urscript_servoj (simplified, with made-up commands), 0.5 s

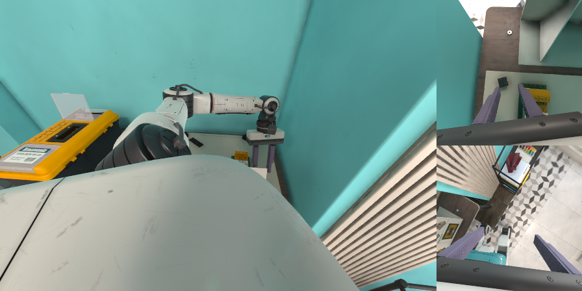R joints 133 39 -97 110 -51 98 -108, 343 -144 419, 0 0 -100, 0 -100 0, 128. L joints 37 78 -45 87 -82 85 -97, 391 455 111, -6 -30 -95, -98 19 1, 46. Torso joints 378. Base. Head 73 40. Camera 94 82 607, 22 74 -64, 96 -29 0
right: servoj([2.3283, 0.6782, -1.6926, 1.9203, -0.8953, 1.7060, -1.8894])
right: rq_move(0)
left: servoj([0.6513, 1.3555, -0.7769, 1.5187, -1.4292, 1.4894, -1.6909])
left: rq_move(164)
set_torso([0.378])
set_base([0.000, 0.000, 0.0000])
set_head([1.2805, 0.6942])

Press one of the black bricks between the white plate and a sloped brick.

right: servoj([2.3284, 0.6796, -1.6925, 1.9217, -0.8956, 1.7051, -1.8894])
left: servoj([0.6082, 1.2711, -0.8374, 1.6091, -1.6212, 1.3432, -1.4100])
set_base([0.000, 0.000, 0.0001])
